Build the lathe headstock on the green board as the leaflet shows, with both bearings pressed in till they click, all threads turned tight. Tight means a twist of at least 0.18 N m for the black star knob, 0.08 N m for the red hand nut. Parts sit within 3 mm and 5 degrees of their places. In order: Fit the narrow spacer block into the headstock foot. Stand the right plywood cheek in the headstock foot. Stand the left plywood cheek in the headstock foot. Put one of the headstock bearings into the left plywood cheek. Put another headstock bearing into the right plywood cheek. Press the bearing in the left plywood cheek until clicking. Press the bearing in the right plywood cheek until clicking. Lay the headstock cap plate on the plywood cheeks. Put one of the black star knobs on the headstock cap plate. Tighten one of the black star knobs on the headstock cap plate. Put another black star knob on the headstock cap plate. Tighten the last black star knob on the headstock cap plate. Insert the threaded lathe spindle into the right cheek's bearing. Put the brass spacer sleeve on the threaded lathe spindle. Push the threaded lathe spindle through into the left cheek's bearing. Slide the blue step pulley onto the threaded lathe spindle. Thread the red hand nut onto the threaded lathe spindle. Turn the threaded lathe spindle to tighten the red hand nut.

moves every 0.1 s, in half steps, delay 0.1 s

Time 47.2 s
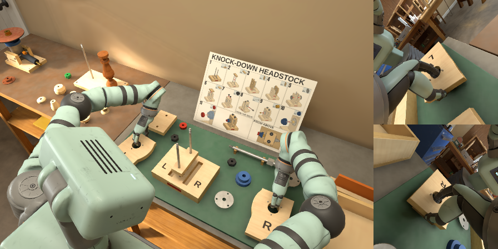C547 R571720363500600500451500413030t513517604i519560605m509560605e572653316 L453720429500600500549500587029t511484605i524443605m511441605e413653406

Lt512454476m496519492
Lt513455476m496519492
Lt513455477i496519493
Li496520493
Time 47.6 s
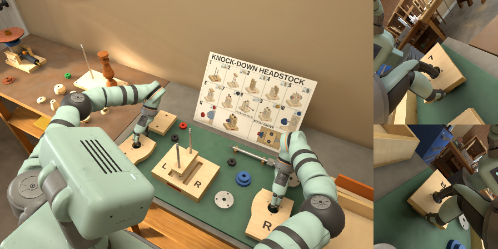C547 R571720363500600500451500413030t513517604i519560605m509560605e572653316 L453720429500600500549500587029t510484604i522443605m509441605e413653406

hold
Lt506456477i497522492
hold
Rt507545476i499477492m495475488
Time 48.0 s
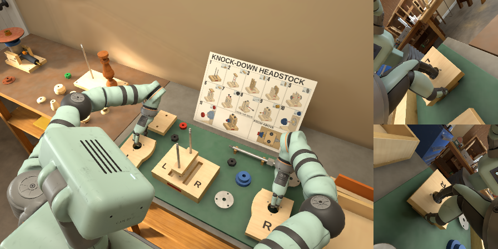C547 R571720363500600500451500413030t513517604i519560605m509560605e572653316 L453720429500600500549500587030t516483604i520440606m507440605e413652406

hold
hold
Rt507545476
Ri497481494m496479491
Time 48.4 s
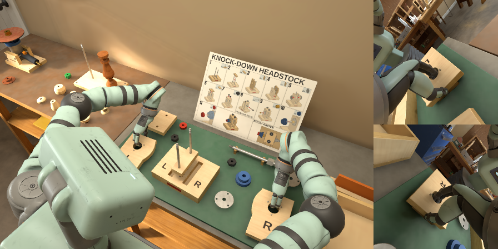C547 R571720363500600500451500413030t513517604i521560605m509560605e572653316 L453720429500600500549500587030t516483604i519440606m507440605e413653406

hold
hold
Ri497480494
Rt506544477
